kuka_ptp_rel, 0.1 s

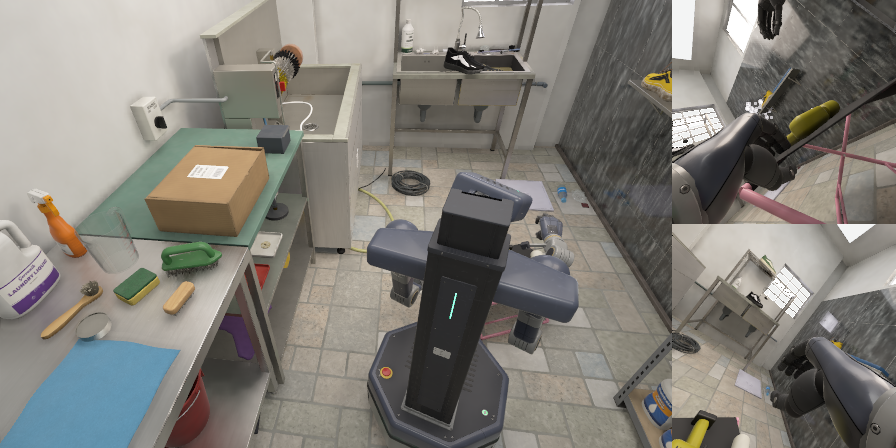R joints 26 16 -12 119 32 -56 -19, 552 -220 618, 70 14 -70, 68 14 72, 32, tips 15 23 124, 21 70 126, 4 70 125, -12 71 121, -27 73 109. L joints -10 19 -2 36 133 -54 -144, 558 -36 292, 58 -63 -51, -33 40 -86, 24, tips 15 -27 124, 21 -66 126, 4 -66 125, -12 -66 122, -28 -69 109. Torso joints 129. Base. Camera -794 -20 1616, 68 36 -64, 43 -90 -5

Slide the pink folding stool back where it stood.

R: GRIP(32.4)
L: PTP_REL {A1 -0.85, A2 1.23, A3 0.33, A4 -1.78, A5 0.76, A6 -0.03, A7 -0.91}
L: GRIP(20.4)
L: SET_index({index_x 0.0, index_y 1.3, index_z 0.0})
